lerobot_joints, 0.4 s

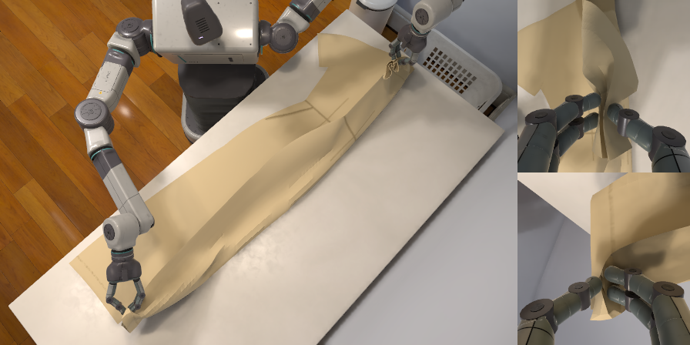R joints 121 19 -97 52 52 -39 -58, 1048 -193 187, 90 3 -44, -20 92 -34, 3, tips 0 -10 143, 12 9 144, -12 10 145. L joints 81 143 -48 95 -60 107 4, 263 642 249, -4 -3 -100, 79 61 -5, 5, tips 0 12 145, 12 -11 147, -12 -10 146. Torso joints 51. Camera 1018 182 1351, -31 0 -95, 0 100 0
{"right_j1.pos": 121.4, "right_j2.pos": 19.1, "right_j3.pos": -97.2, "right_j4.pos": 52.2, "right_j5.pos": 51.6, "right_j6.pos": -39.1, "right_j7.pos": -58.3, "right_grip.pos": 2, "right_thumb_x.pos": 0.0, "right_thumb_y.pos": -10.2, "right_thumb_z.pos": 143.5, "right_index_x.pos": 11.5, "right_index_y.pos": 9.0, "right_index_z.pos": 144.1, "right_middle_x.pos": -11.5, "right_middle_y.pos": 10.1, "right_middle_z.pos": 144.6, "left_j1.pos": 80.6, "left_j2.pos": 142.9, "left_j3.pos": -47.9, "left_j4.pos": 95.3, "left_j5.pos": -60.3, "left_j6.pos": 107.4, "left_j7.pos": 4.3, "left_grip.pos": 4, "left_thumb_x.pos": 0.0, "left_thumb_y.pos": 11.6, "left_thumb_z.pos": 145.3, "left_index_x.pos": 11.5, "left_index_y.pos": -10.7, "left_index_z.pos": 146.6, "left_middle_x.pos": -11.5, "left_middle_y.pos": -9.5, "left_middle_z.pos": 145.9, "t1.pos": 51.4}

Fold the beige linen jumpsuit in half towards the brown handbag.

{"right_j1.pos": 122.7, "right_j2.pos": 20.6, "right_j3.pos": -96.3, "right_j4.pos": 53.3, "right_j5.pos": 61.6, "right_j6.pos": -46.7, "right_j7.pos": -68.4, "right_grip.pos": 0, "right_thumb_x.pos": 0.0, "right_thumb_y.pos": 5.4, "right_thumb_z.pos": 135.4, "right_index_x.pos": 11.5, "right_index_y.pos": -1.1, "right_index_z.pos": 140.0, "right_middle_x.pos": -11.5, "right_middle_y.pos": -1.3, "right_middle_z.pos": 139.9, "left_j1.pos": 80.5, "left_j2.pos": 142.9, "left_j3.pos": -47.9, "left_j4.pos": 95.3, "left_j5.pos": -60.3, "left_j6.pos": 107.4, "left_j7.pos": 4.3, "left_grip.pos": 0, "left_thumb_x.pos": 0.0, "left_thumb_y.pos": 2.1, "left_thumb_z.pos": 141.1, "left_index_x.pos": 11.5, "left_index_y.pos": -3.1, "left_index_z.pos": 143.3, "left_middle_x.pos": -11.5, "left_middle_y.pos": -3.9, "left_middle_z.pos": 143.5, "t1.pos": 51.4}
